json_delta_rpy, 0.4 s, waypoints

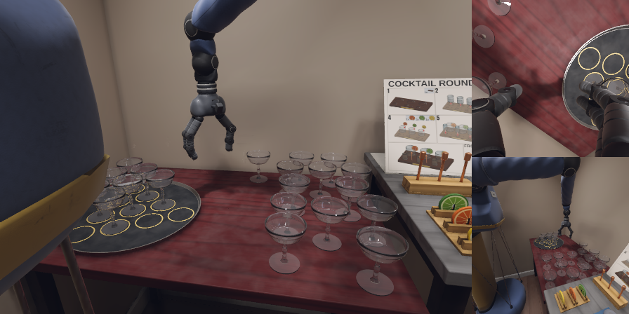R 802 -53 172, 0 0 -100, -63 78 0, 104, tips 0 -64 177, 15 62 178, -15 62 178. Camera -13 -315 446, 92 20 -34, 21 -98 -3

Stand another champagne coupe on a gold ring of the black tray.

{"arm": {"position": {"x": 118.2, "y": -113.3, "z": -13.6}, "rotation": {"roll": -0.2, "pitch": -0.3, "yaw": -0.1}, "thumb": {"thumb_x": 0.0, "thumb_y": -0.2, "thumb_z": 0.0}, "index": {"index_x": 0.0, "index_y": 0.8, "index_z": -0.1}, "middle": {"middle_x": 0.0, "middle_y": 0.8, "middle_z": -0.1}}}
